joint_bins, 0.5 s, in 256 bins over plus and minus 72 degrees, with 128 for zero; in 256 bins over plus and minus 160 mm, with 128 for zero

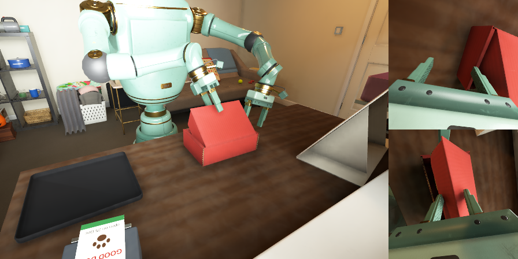R joints 69 20 -79 105 69 -95 26, 499 7 143, 44 23 -87, 90 -15 42, 46. L joints 77 36 -90 77 111 -72 49, 547 167 65, 3 -33 -94, -14 -94 32, 85. Torso joints 319. Base. Camera 1007 -458 404, -72 53 -45, 59 81 0

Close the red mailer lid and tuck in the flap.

119 128 120 133 100 130 134 86 128 128 128 128 128 128 128 195 128 128 128 128
